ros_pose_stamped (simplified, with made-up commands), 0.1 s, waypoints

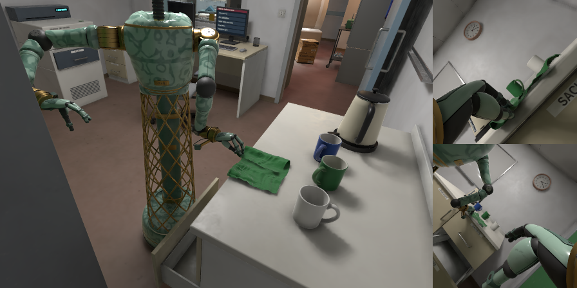R 339 -261 1020, 22 52 -83, 34 76 56, 81, tips 13 -11 103, 18 89 104, 4 89 105. L 341 299 888, 46 64 -62, -37 -50 -79, 0, tips 12 -32 106, 19 -41 105, 3 -41 106. Camera 1094 84 1440, -82 13 -56, 12 99 6
right_pose: {position: {x: 0.3389, y: -0.2606, z: 1.0200}, orientation: {x: 0.198, y: 0.935, z: 0.288, w: 0.058}}
right_gripper: {position: 0.0806}
right_thumb: {thumb_x: 0.0128, thumb_y: -0.0105, thumb_z: 0.1032}
right_index: {index_x: 0.0176, index_y: 0.0895, index_z: 0.1041}
right_middle: {middle_x: 0.0036, middle_y: 0.0893, middle_z: 0.1054}
left_pose: {position: {x: 0.3408, y: 0.2986, z: 0.8880}, orientation: {x: -0.855, y: 0.280, z: -0.132, w: 0.416}}
left_gripper: {position: 0.0000}
left_thumb: {thumb_x: 0.0118, thumb_y: -0.0320, thumb_z: 0.1060}
left_index: {index_x: 0.0187, index_y: -0.0407, index_z: 0.1050}
left_middle: {middle_x: 0.0029, middle_y: -0.0406, middle_z: 0.1064}

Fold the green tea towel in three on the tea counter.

right_pose: {position: {x: 0.3389, y: -0.2602, z: 1.0200}, orientation: {x: 0.203, y: 0.934, z: 0.288, w: 0.059}}
right_gripper: {position: 0.0805}
right_thumb: {thumb_x: 0.0126, thumb_y: -0.0103, thumb_z: 0.1033}
right_index: {index_x: 0.0177, index_y: 0.0909, index_z: 0.1035}
right_middle: {middle_x: 0.0033, middle_y: 0.0894, middle_z: 0.1057}
left_pose: {position: {x: 0.3484, y: 0.2978, z: 0.9036}, orientation: {x: -0.871, y: 0.275, z: -0.120, w: 0.389}}
left_thumb: {thumb_x: 0.0139, thumb_y: -0.0500, thumb_z: 0.1000}
left_index: {index_x: 0.0166, index_y: -0.0317, index_z: 0.1010}
left_middle: {middle_x: 0.0039, middle_y: -0.0352, middle_z: 0.1034}
